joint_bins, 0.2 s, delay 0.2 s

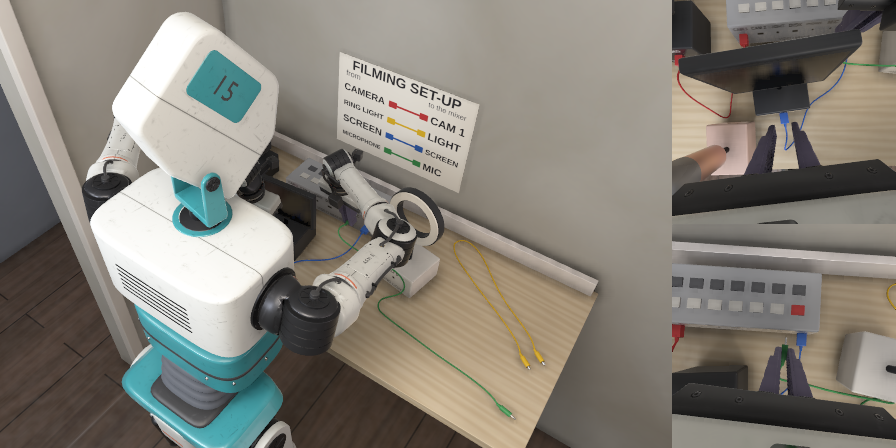R joints 74 2 -86 61 -119 77 66, 589 18 868, 28 1 -96, -8 -100 -3, 11. L joints 84 44 -98 128 -115 84 92, 391 155 913, 24 3 -97, 9 -100 0, 29. Torso joints 406. Base. Camera -405 -581 2049, 58 38 -72, 56 -82 2

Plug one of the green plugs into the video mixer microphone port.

126 125 126 123 127 124 123 0 128 128 128 128 128 128 128 57 128 128 128 128
